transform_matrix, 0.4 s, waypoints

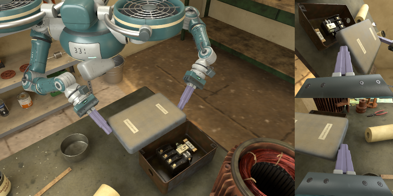R 388 133 136, 43 71 -56, 80 -58 -13, 0. L 251 387 144, 69 -41 -60, 10 -77 63, 0. Camera 885 320 766, -73 -7 -68, -10 100 0
right matrix: 0.419 0.801 0.428 0.388 0.392 -0.585 0.710 0.133 0.819 -0.130 -0.559 0.136; gripper: 0.000
left matrix: 0.715 0.098 0.692 0.251 0.497 -0.767 -0.405 0.387 0.491 0.634 -0.597 0.144; gripper: 0.000

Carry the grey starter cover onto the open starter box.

right matrix: 0.462 0.773 0.435 0.425 0.327 -0.604 0.727 0.203 0.825 -0.194 -0.531 0.166
left matrix: 0.703 0.086 0.705 0.296 0.508 -0.755 -0.414 0.446 0.497 0.650 -0.575 0.172; gripper: 0.003
